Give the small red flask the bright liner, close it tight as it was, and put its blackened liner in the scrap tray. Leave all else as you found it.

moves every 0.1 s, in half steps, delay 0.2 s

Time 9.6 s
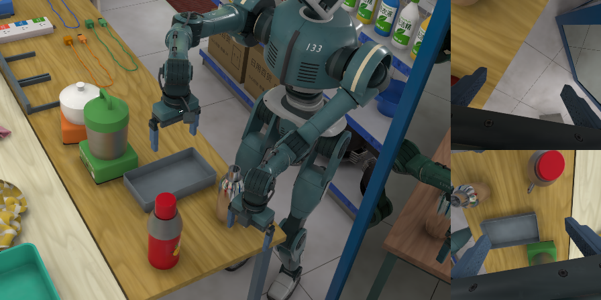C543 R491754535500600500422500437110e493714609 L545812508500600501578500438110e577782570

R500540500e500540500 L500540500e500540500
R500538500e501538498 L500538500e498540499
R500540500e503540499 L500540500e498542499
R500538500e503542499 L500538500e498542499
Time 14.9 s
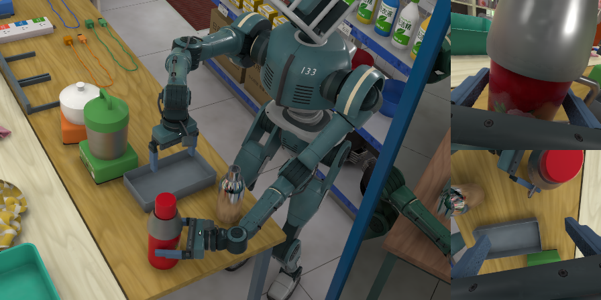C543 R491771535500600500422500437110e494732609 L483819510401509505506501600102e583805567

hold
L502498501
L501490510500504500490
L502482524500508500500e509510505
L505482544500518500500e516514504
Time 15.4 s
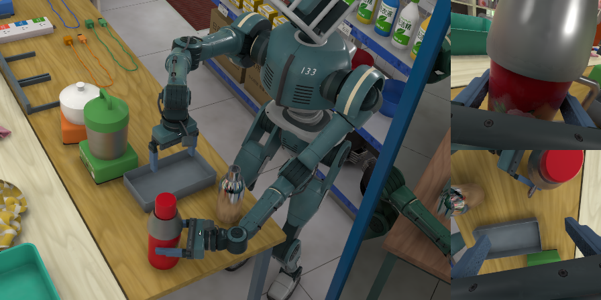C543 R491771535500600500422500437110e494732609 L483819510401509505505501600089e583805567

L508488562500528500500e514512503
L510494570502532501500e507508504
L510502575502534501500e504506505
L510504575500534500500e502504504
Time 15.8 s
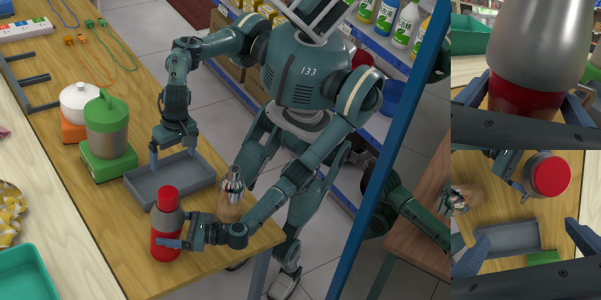C543 R491771535500600500422500437110e494732609 L484816519402509517518501598090e585807568

L510506568500530500492
L508510551500522500500
L504516533500512500500
L503518515500504500490
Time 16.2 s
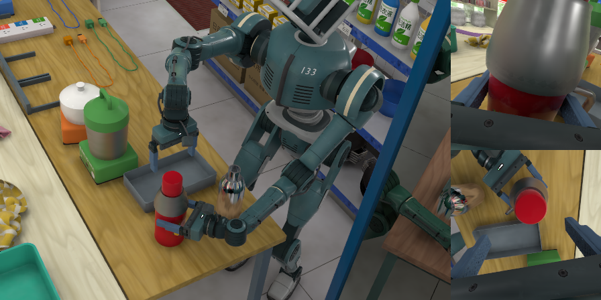C543 R491771535500600500422500437110e494732609 L486816534409508540540501592089e586808569

hold
hold
hold
hold
L501520503
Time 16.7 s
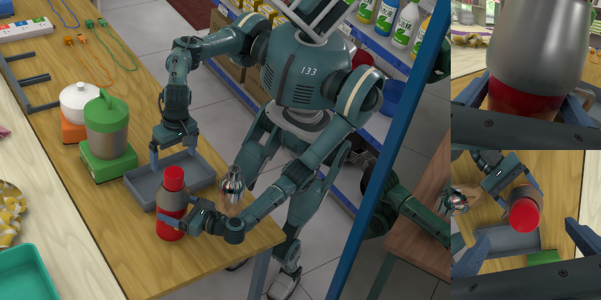C543 R492771535500600500422500437110e494732609 L487816538411508545545501589088e586809569

L501524503
L498502499
L502502501
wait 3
L498502499
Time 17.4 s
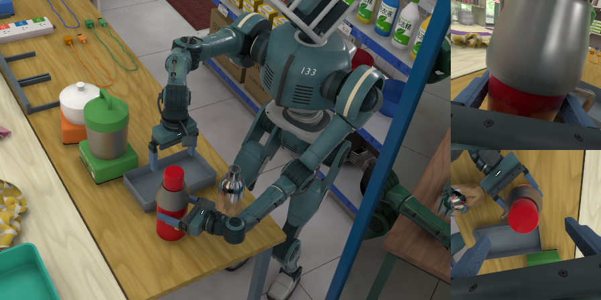C543 R491771535500600500422500437110e494732609 L487816538411508545545501589088e586809570

R500502500 L498502499500500500511
R500510500 L500502500
R500524500500498500500
R503544499500496500500
R505562499500494500500
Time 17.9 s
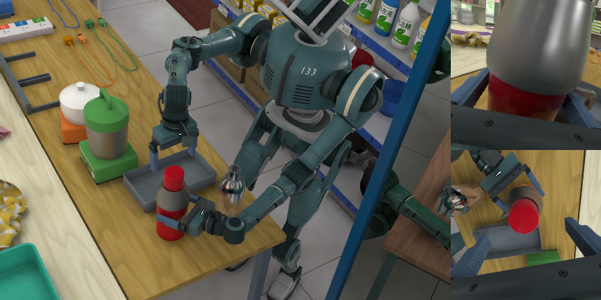C543 R492772535500600500422500437110e493733609 L487816538411508545545500589099e586809570

R505574499500494500500 L500500500
R503578499500494500500
R502572501 L500504500
R502564501 L502510501
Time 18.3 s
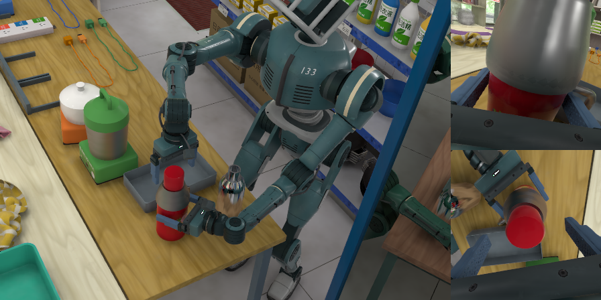C543 R492784535500600500424500435110e490739610 L487816538411508545545501589099e586809570

R500550500e496520500 L502514501
R500538500e497512501 L502516501501502498500
R500522500 L501510498
R500510500
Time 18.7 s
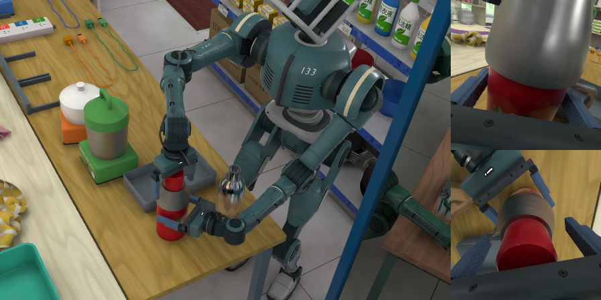C543 R493798535500600500425500433110e488746611 L487818539411508545545501589099e586809570

L500500500
hold
R500500500500500500464 L500500500500500500483
hold
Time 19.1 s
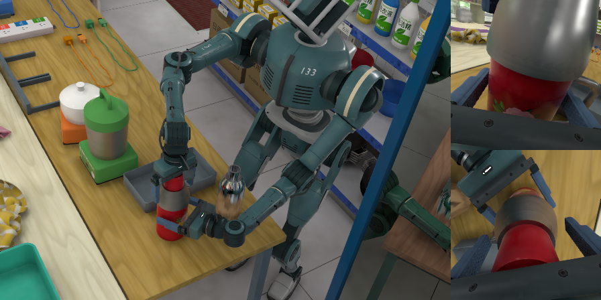C543 R493801535500600500425500433110e488747611 L488819538411509546546500589099e586809569

hold
R498500499
hold
hold
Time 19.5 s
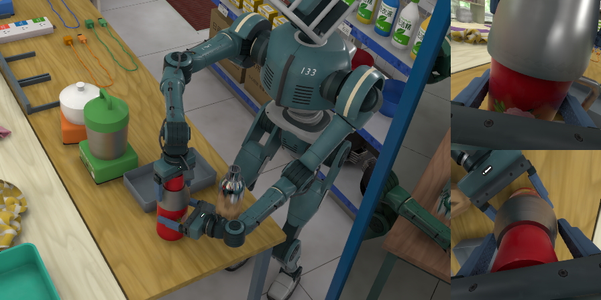C543 R493801535500600500425500433089e488747611 L488819538411509546546500589089e586809569

L499500502500500500492
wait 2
R500500500500486500500
R500502500500464500500
R502502501502428501500
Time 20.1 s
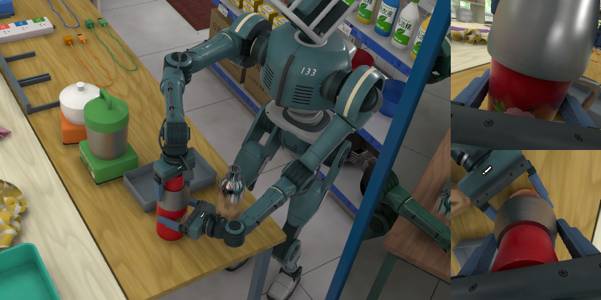C543 R493801535500600500426500433087e488747611 L487819538411509545545500589089e586809569

R503504499501396503500
R503508499502380501500e502498501 L502500504
R502508501502374501500
R502508501499376502500
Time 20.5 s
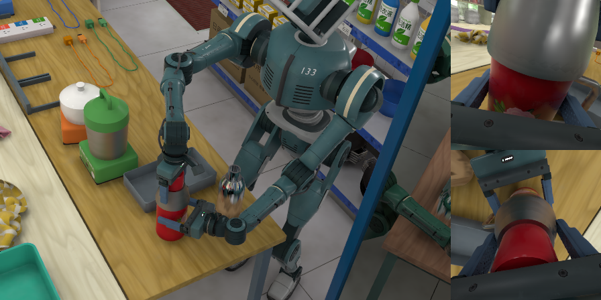C543 R492800535500600500467500406085e489748610 L487819538409509541541500591089e586811572

R500508500499380502500
R500508500501384503500
R500508500501384503500e500502500 L500500500500500500500
R500508500501384503500e501496498
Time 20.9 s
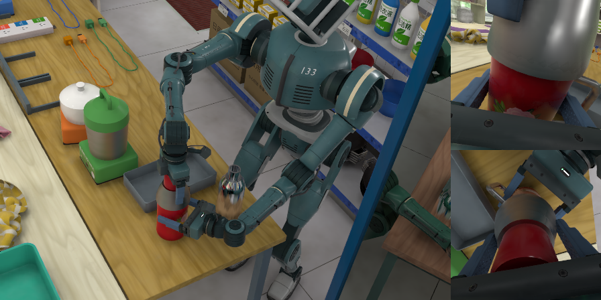C543 R493800535501600500551500414085e488748610 L488819538411509545545500589089e586809570

R500508500501384503500
R498508499501386503500
R497508501499386502500
R497508501499384502500
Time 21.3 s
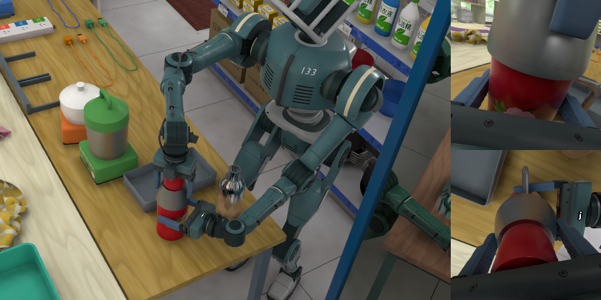C543 R493800535501600500598499480085e489747610 L488819538411509545545500589089e586809570

R497508501499384502500e497498505
R497508501499384502500
R497508501498386503500
R497508501498386503500
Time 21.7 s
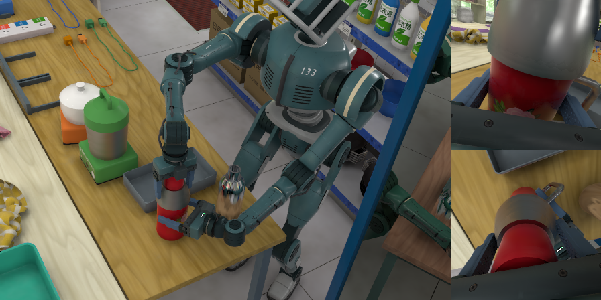C543 R493800535501600501586499551085e489748610 L488819538411509545545500589089e586809570

R496508500499386502500e497502501
R497506498499384502500e498498503
R497506498499386502500
R497506498497386501500 L500500500
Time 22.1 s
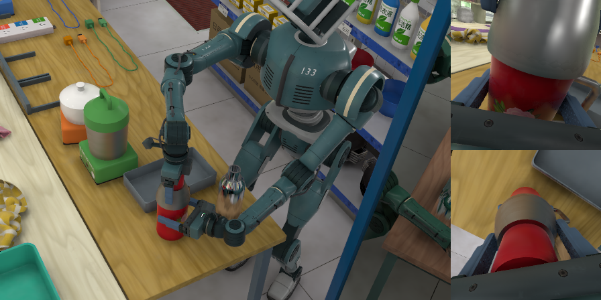C543 R493800535501600501510499599085e489748610 L488819538411509545545500589089e586809570

R497504498497386501500
R497504498497400501500e495500504
R497504498497422501500
R497504498497450501500
